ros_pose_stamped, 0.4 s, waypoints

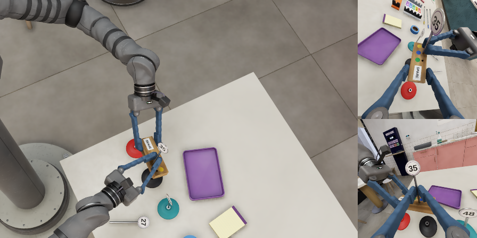R 553 -102 170, 67 71 -22, 71 -70 -9, 4. L 530 -37 129, 8 -72 -69, -87 -39 31, 47. Camera 554 -612 1649, 4 40 -92, 100 1 5
right_pose: {position: {x: 0.5530, y: -0.1021, z: 0.1695}, orientation: {x: -0.731, y: -0.274, z: -0.562, w: 0.274}}
right_gripper: {position: 0.0044}
left_pose: {position: {x: 0.5303, y: -0.0368, z: 0.1295}, orientation: {x: 0.801, y: -0.448, z: 0.229, w: 0.324}}
left_gripper: {position: 0.0467}

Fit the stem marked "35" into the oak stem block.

right_pose: {position: {x: 0.5490, y: -0.1042, z: 0.1615}, orientation: {x: -0.734, y: -0.278, z: -0.558, w: 0.269}}
right_gripper: {position: 0.0000}
left_pose: {position: {x: 0.5302, y: -0.0366, z: 0.1300}, orientation: {x: 0.800, y: -0.447, z: 0.232, w: 0.326}}
left_gripper: {position: 0.0370}
